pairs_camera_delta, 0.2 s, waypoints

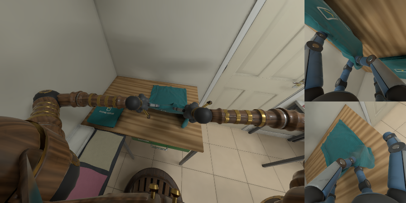R 279 74 770, 13 3 99, -18 98 0, 0, tips 0 -10 181, 115 0 177, 0 7 182, -116 0 177. L -67 15 821, 13 2 99, -18 98 0, 0, tips 0 10 178, 116 0 177, 8 -8 180, -116 0 177. Base. Head 11 49. Camera 1626, 0 -65 -76

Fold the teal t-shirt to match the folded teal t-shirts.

R: position x=-6 y=+37 z=+2 rotation rx=-2.0 ry=+0.0 rz=+0.0 grip=+1 thumb thumb_x=+0 thumb_y=+25 thumb_z=-16 index index_x=+0 index_y=+0 index_z=+0 middle middle_x=+0 middle_y=-34 middle_z=-22 ring ring_x=+0 ring_y=+0 ring_z=+0 | L: position x=-6 y=+38 z=+2 rotation rx=-2.5 ry=-0.7 rz=+0.0 thumb thumb_x=+0 thumb_y=-17 thumb_z=-11 index index_x=+0 index_y=+0 index_z=-1 middle middle_x=-8 middle_y=+29 middle_z=-21 ring ring_x=+0 ring_y=+0 ring_z=+0 | base forward=+0 left=+0 turn_left=+0.0
